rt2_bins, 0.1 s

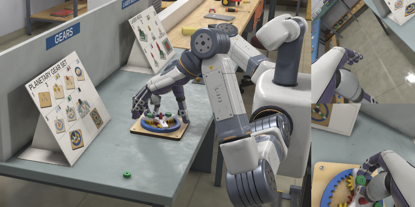R 531 -201 51, 0 1 -100, 86 -51 0, 16, tips 15 31 124, 24 62 125, 5 62 125, -10 40 62, -21 39 56. L 321 457 339, 0 0 -100, -100 0 0, 96, tips 15 12 123, 21 -106 124, 4 -106 125, -13 -107 122, -28 -104 102. Camera 42 1581 828, 24 -90 -37, -96 -27 5

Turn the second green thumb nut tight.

0 128 127 128 128 128 84 252 128 128 128 128 128 128 128 128 128 128 128 127 128 128 127 128 128 128 128 128 128 0 128 128 128 128 128 128 128 128 128 128 128 128 128 128 128
